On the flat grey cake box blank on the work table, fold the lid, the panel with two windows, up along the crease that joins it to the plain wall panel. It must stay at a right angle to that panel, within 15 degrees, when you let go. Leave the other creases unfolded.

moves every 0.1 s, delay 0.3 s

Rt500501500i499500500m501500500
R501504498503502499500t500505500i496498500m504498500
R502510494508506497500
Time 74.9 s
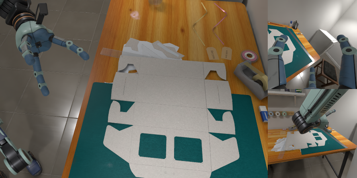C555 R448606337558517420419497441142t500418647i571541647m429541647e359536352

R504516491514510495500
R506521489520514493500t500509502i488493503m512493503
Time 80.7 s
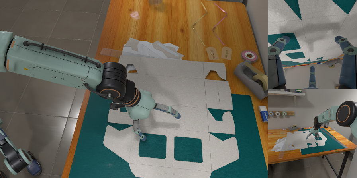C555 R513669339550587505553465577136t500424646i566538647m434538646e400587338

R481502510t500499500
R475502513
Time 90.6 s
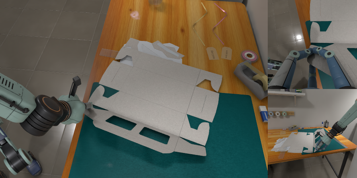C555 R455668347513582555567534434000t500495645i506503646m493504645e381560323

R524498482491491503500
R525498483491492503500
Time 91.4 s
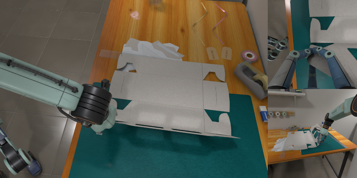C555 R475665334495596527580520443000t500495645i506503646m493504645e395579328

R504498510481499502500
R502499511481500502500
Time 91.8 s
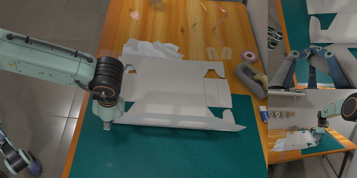C555 R477665337492600500581507441000t500495645i506503646m493504645e397581337

R501501511481500502500
R501502511481500502500
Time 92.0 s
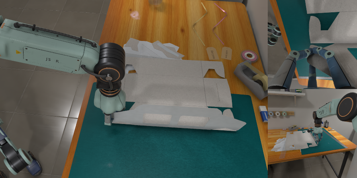C555 R477665338491599490581501441000t500495645i506503646m493504645e398582342

R501502508485500502500
R500502505492500501500
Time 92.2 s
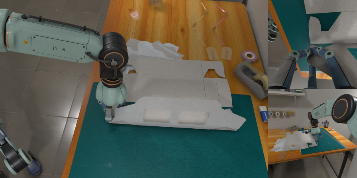C555 R478665340490596472581492442000t500495645i506503646m493504645e399584348

R500501500499500500500
R499499496506500500500
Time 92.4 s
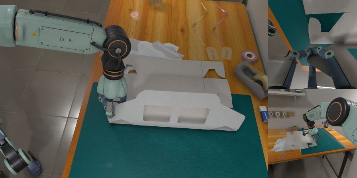C555 R478665342489592464581487443000t500495645i506503646m493504645e401587352

R499499493512500499500
R499499491515500498500
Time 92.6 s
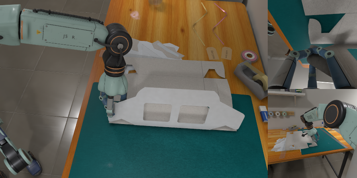C555 R478665342489593465581488442000t500495645i506503646m493504645e401588353

R499498492514500498500
R499499494511500499500
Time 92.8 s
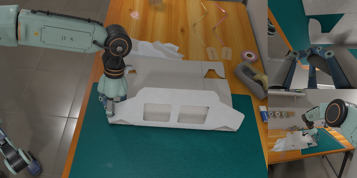C555 R477665340489596474581493441000t500495645i506503646m493504645e400585350

hold
R500500499502500500500
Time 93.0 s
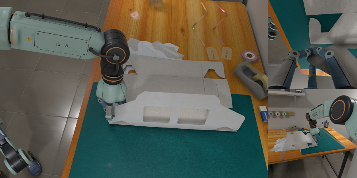C555 R477665339491598484581498441000t500495645i506503646m493504645e399583345

hold
hold
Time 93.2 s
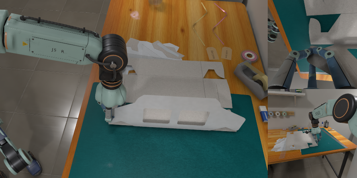C555 R477665339490599487581500441000t500495645i506503646m493504645e399582344

Rt500509495i486492491m512493493
Rt500499500i499500500m501500500
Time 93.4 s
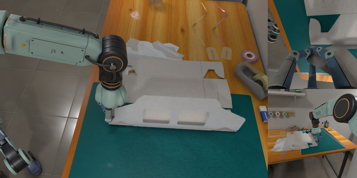C555 R477665338490599487581500441000t500495645i506503646m493504645e399582343

Rt500498500i502501500m498501500
Rt500496500i503502500m497502500
Rt500490500i509506500m491505500
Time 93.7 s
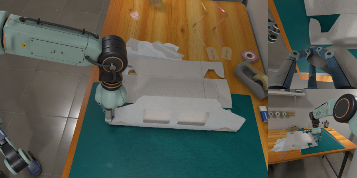C555 R477665338490599487581500441000t500495645i506504646m493504645e399582343

Rt500486501i511507500m486508500
Rt500488501i510506500m490506501
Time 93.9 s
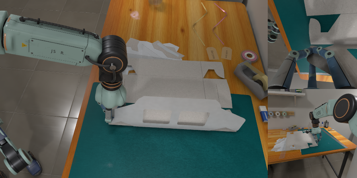C555 R477665338490599487581500441003t500492645i508504647m490506646e399582343

Rt500493501m496503501
Rm500500501
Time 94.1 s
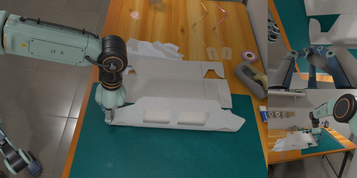C555 R477665338490599487581500441011t500488646i511507646m487508645e399582343

hold
R499497500t500499500
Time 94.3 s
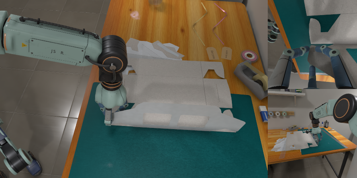C555 R477665338490599487581500441028t500479646i518511646m479512646e399582343

R498493501
R497485503
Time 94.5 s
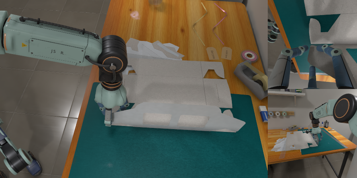C555 R477665338490599487581500441029t500478647i519511646m480512647e399582343

R495474504
R492464505
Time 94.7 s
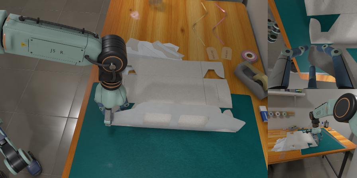C555 R477663339490599487581500441029t500477647i519511646m480512647e398581343

R490457507
R491455507
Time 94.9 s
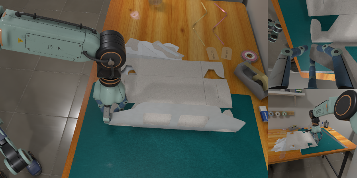C555 R476658339491599487581500441029t500477647i519511646m480512647e397578344

R492458505
R494466504
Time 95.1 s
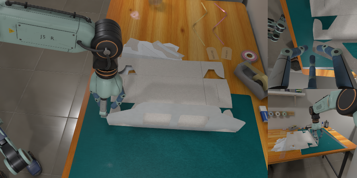C555 R473646341491599487581500441029t500477647i519511646m480512647e394572344

R495476503
R498486502
